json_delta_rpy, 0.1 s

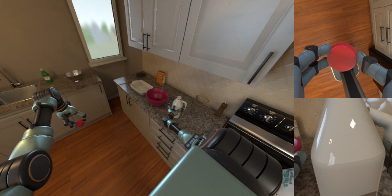R 486 -711 149, 34 -94 -2, -94 -34 1, 114, tips 0 -66 145, 12 64 147, -12 66 147. L 686 39 288, 2 -19 -98, -29 -94 17, 35, tips 0 26 145, 12 -25 146, -12 -27 146. Camera 123 -54 798, 61 -48 -63, -62 -78 0

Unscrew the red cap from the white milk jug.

{"right": {"position": {"x": -0.6, "y": -0.5, "z": -0.1}, "middle": {"middle_x": 0.0, "middle_y": -1.0, "middle_z": 0.1}}, "left": {"position": {"x": 0.0, "y": -0.7, "z": 0.0}, "grip": 0.16}}
